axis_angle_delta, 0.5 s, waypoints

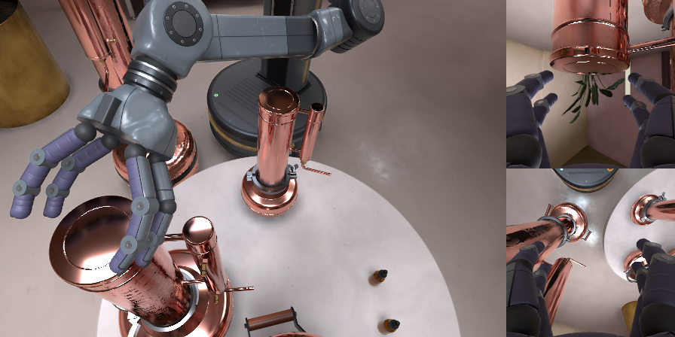R 534 24 572, 0 0 -100, 0 100 0, 151, tips 22 -87 176, 22 87 176, -22 87 176, -22 -87 176. L 920 475 588, 84 26 -48, -30 96 0, 125, tips 22 72 176, 22 -72 176, -22 -72 176, -22 72 176. Camera 891 714 921, -42 -38 -82, -68 74 1

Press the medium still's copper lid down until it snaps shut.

right position: 0.0 0.0 0.0
left position: 0.4 0.1 0.2; rotation: -0.28 0.96 0.00 6.0; gripper: 8.8; thumb: 0.0 -1.4 0.0; index: 0.0 2.4 0.0; middle: 0.0 2.3 0.0; ring: 0.0 -2.4 0.0
